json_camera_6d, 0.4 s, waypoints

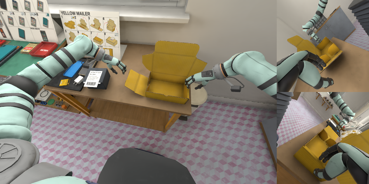R 271 -25 524, -1 50 87, -96 -23 12, 27, tips 12 21 104, 18 58 105, 3 62 107. L -104 -110 582, 30 53 79, -94 0 35, 34, tips 13 -16 105, 18 -63 106, 3 -63 106. Base. Head 14 45. Camera 1243, -6 -51 -86
{"right": {"position": [0.271, -0.025, 0.524], "rotation": [-0.263, 0.836, -0.481, -0.965, -0.234, 0.122], "gripper": 0.027, "thumb": [0.012, 0.021, 0.104], "index": [0.018, 0.058, 0.105], "middle": [0.003, 0.062, 0.107]}, "left": {"position": [-0.104, -0.110, 0.582], "rotation": [-0.181, 0.849, -0.497, -0.937, 0.004, 0.349], "gripper": 0.034, "thumb": [0.013, -0.016, 0.105], "index": [0.018, -0.063, 0.106], "middle": [0.003, -0.063, 0.106]}, "base": [0.000, 0.000, 0.000], "head": [0.249, 0.782]}

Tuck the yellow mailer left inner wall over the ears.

{"right": {"position": [0.273, -0.021, 0.529], "rotation": [-0.264, 0.836, -0.482, -0.965, -0.233, 0.124], "gripper": 0.024, "thumb": [0.013, 0.021, 0.104], "index": [0.018, 0.057, 0.105], "middle": [0.004, 0.058, 0.105]}, "left": {"position": [-0.093, -0.084, 0.624], "rotation": [-0.183, 0.848, -0.498, -0.916, 0.036, 0.399], "gripper": 0.047, "thumb": [0.013, -0.009, 0.104], "index": [0.017, -0.070, 0.105], "middle": [0.003, -0.070, 0.106]}, "base": [0.000, 0.000, 0.000], "head": [0.246, 0.782]}
